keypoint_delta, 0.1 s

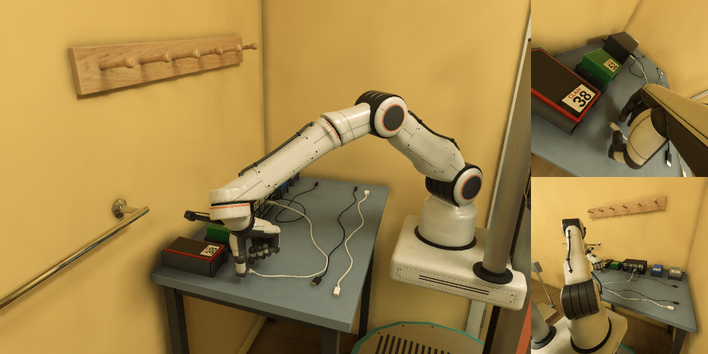R -55 609 898, 1 100 0, 36 -1 93, 11, tips 24 44 155, 25 89 157, 8 62 106, -14 57 94, -30 55 84. Base. Camera 620, -1 36 93, 100 2 0

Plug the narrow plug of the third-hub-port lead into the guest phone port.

R500511501500500503497500494t500500500i500500500m500500500r500500500l500500500 B500500500
